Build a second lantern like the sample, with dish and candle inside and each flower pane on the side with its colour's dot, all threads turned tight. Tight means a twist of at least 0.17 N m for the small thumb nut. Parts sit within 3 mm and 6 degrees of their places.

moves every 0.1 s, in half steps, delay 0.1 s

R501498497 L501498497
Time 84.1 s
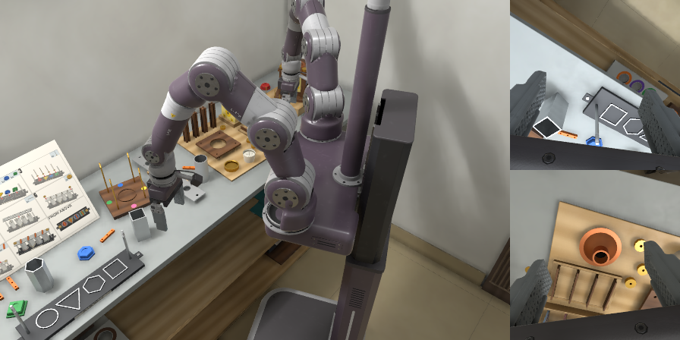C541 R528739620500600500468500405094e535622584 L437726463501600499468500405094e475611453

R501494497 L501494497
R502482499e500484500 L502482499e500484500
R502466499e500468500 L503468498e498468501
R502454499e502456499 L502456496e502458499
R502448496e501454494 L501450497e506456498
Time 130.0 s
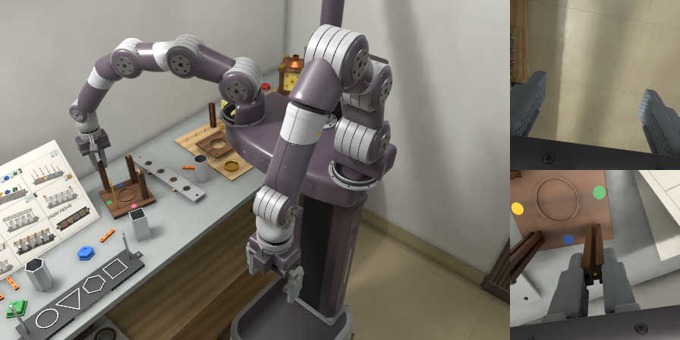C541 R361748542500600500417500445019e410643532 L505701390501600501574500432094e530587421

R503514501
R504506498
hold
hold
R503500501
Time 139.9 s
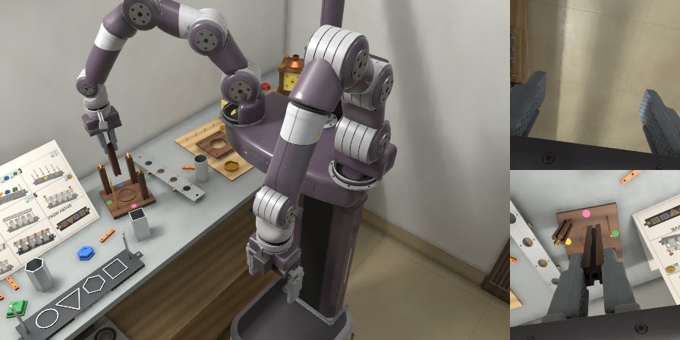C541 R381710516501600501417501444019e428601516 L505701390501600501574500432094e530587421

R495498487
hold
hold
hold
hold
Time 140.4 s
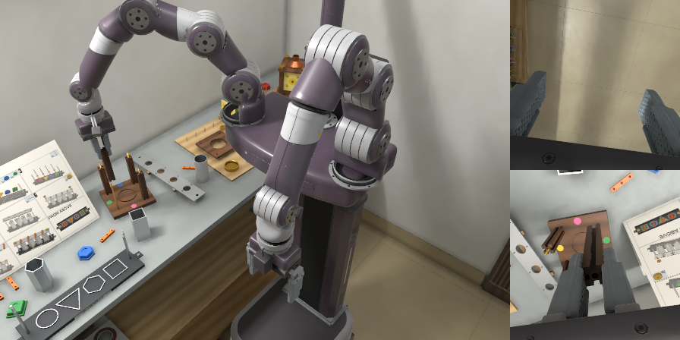C541 R380710513500600500417500445019e428602515 L505701390501600501574500432094e530587421

hold
R505498502
hold
hold
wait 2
R492502515
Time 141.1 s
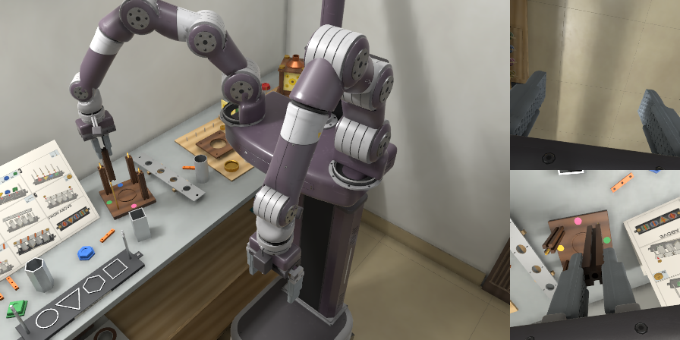C541 R380710514500600500417500445019e428602515 L505701390501600501574500432094e530587421

R482508531
R480514535499500503500
R484518530
R493518517
R500514504
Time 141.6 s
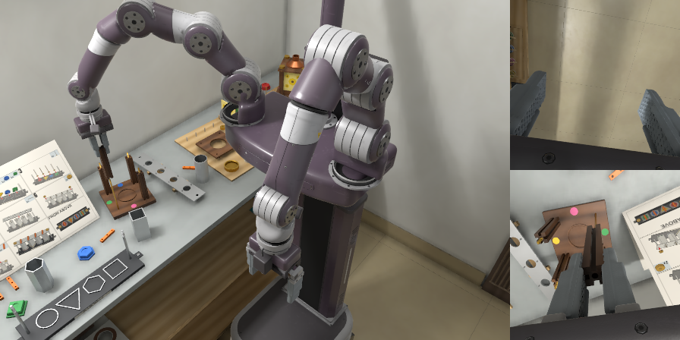C541 R375714521500600499417500445019e424607519 L505701390501600501574500432094e530587421

hold
R504500500
hold
R503498501
hold
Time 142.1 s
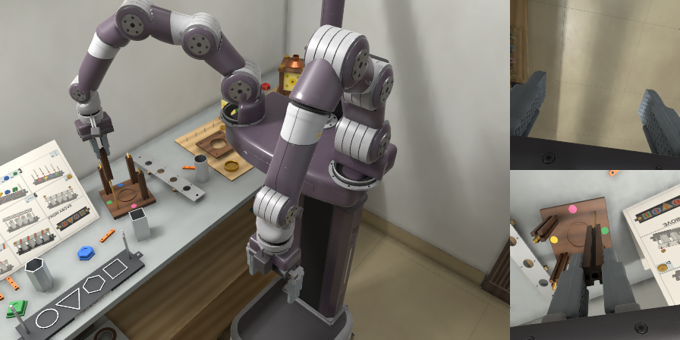C541 R375716521499600500417499445019e423607519 L505701390501600501574500432094e530587421

hold
hold
R503500501
R503502501
R503504501
R503504501
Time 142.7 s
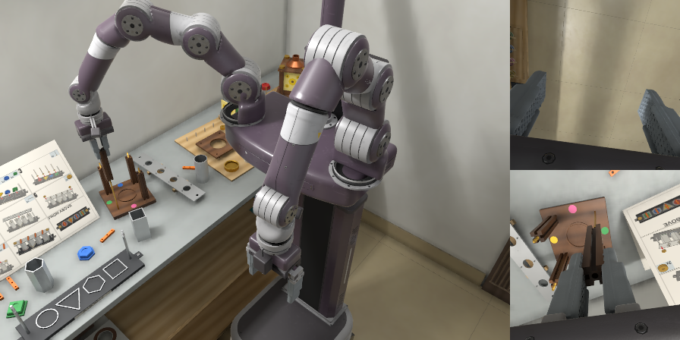C541 R375716521499600500417499445019e423608519 L505701390501600501574500432094e530587421

R503502501
hold
R504498498
hold
hold
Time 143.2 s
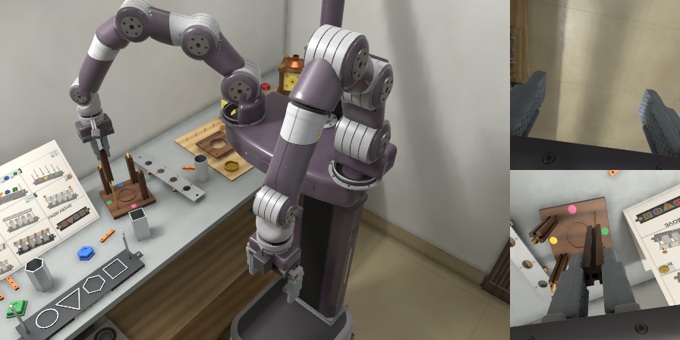C541 R375717521499600500417499445019e423608519 L505701390501600501574500432094e530587421

R503498501
hold
R503500501
R503516501
R502534499
R502544499
R503548501
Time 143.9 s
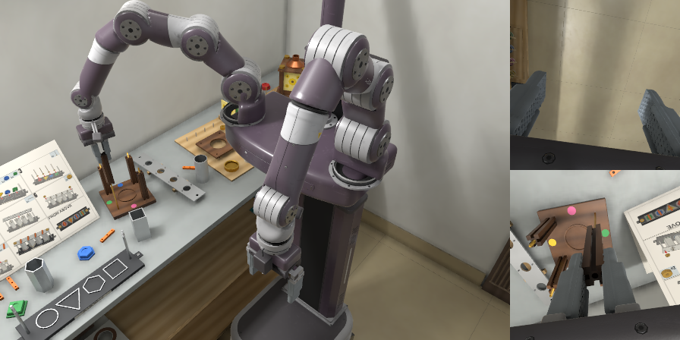C541 R375723521500600500417500445019e420613519 L505701390501600501574500432094e530587421

R503550501
R503550501
R504550500
R504550500
R502548499
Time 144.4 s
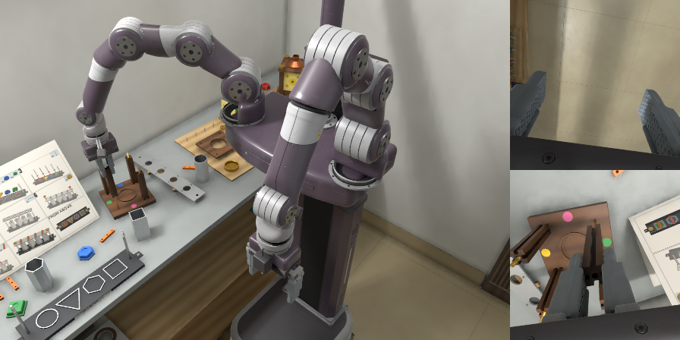C541 R375738521500600500417500445019e415624520 L505701390501600501574500432094e530587421

R502548499
R503542501
R503534501
R504524500
R504514500
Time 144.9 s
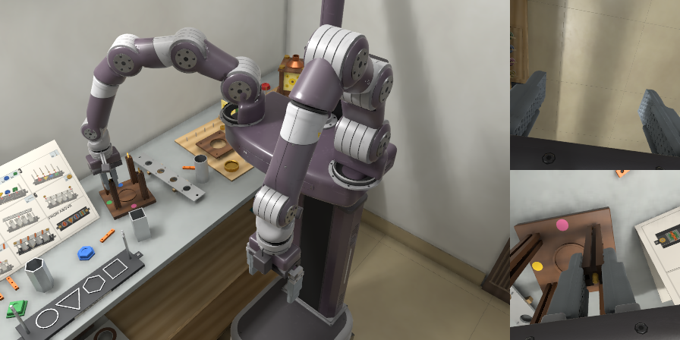C541 R375750521500600500417500445019e413634520 L505701390501600501574500432094e530587421

hold
R503500501
hold
hold
R503498501
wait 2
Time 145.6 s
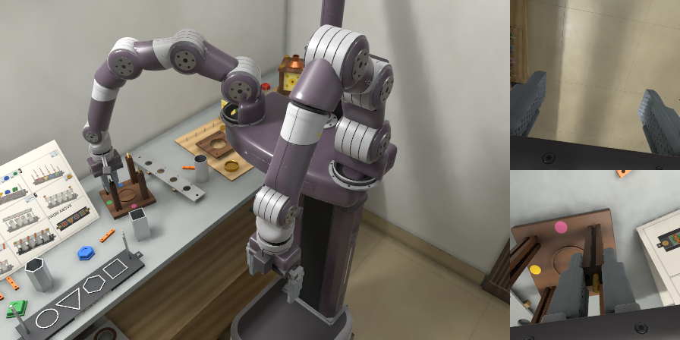C541 R375751521500600500417499445019e412635520 L505701390501600501574500432094e530587421

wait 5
R503498501500500500517
hold
R503500501
hold
R502494499
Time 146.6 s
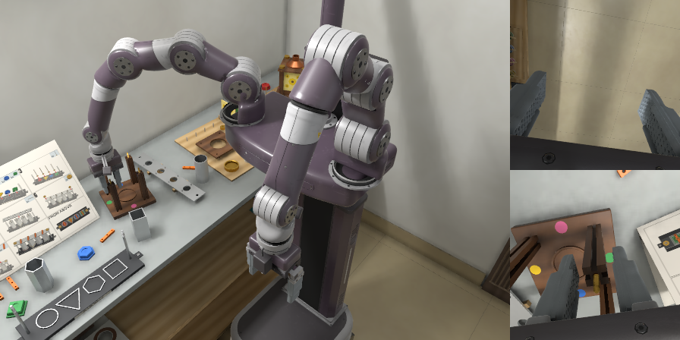C541 R375751521500600500417500445036e412635520 L505701390501600501574500432094e530587421

R502480499
R504460500
R506434504
R515422512
R543440537500498500500
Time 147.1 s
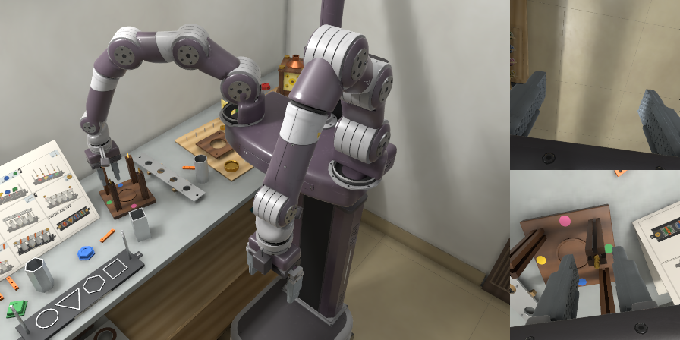C541 R376739522499600500417499445036e416623520 L505701390501600501574500432094e530587421

R569466561500496500500
R581484576500496500500
R585494580501496497500
R589498578501496497500
R588500577502494499500
